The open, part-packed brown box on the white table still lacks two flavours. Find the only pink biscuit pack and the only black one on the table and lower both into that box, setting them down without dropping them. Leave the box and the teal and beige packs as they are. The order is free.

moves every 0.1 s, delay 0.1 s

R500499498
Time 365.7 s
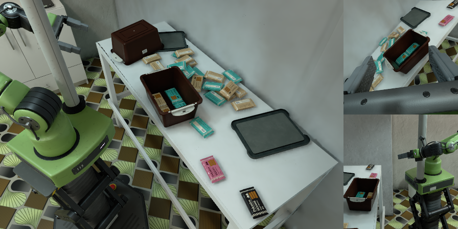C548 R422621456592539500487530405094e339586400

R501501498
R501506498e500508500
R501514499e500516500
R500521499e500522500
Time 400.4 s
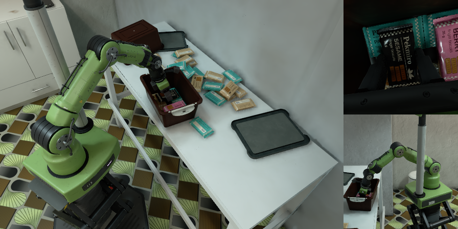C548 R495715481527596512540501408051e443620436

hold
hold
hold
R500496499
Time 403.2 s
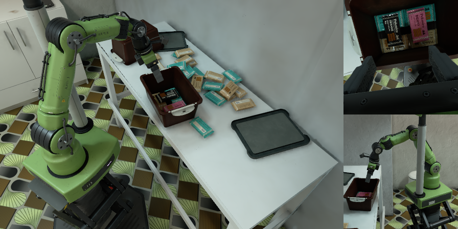C548 R483670468527596512540501408094e425594416

done
